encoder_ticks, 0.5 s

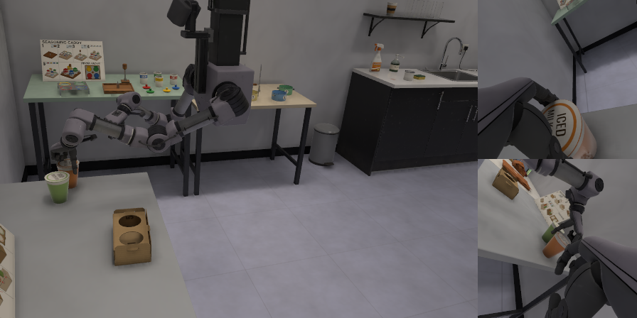R joints 10 24 120 -128 74 147, 474 -147 112, 34 14 -93, 61 72 33, 16, tips 15 25 108, 23 68 110, 5 44 75, -11 40 66, -27 37 60. L joints 56 -12 57 27 -91 -54, 677 48 92, 2 -5 -100, -37 93 -5, 96, tips 15 11 123, 26 -102 126, 5 -105 125, -11 -40 66, -27 -37 60. Torso joints 362. Base. Camera 725 1643 855, -42 -81 -42, -90 42 9
2161,2321,3409,597,2887,3726,16,15,25,108,23,68,110,5,44,75,-11,40,66,-27,37,60,2683,1910,2695,2354,1014,1437,96,15,11,123,26,-102,126,5,-105,125,-11,-40,66,-27,-37,60,362,0,0,2048

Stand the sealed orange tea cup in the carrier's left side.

2161,2322,3409,597,2887,3726,16,15,25,108,23,67,110,5,44,74,-11,41,66,-27,37,60,2683,1910,2695,2354,1014,1437,86,15,5,124,25,-104,125,5,-85,125,-11,-40,66,-27,-37,60,362,0,0,2048
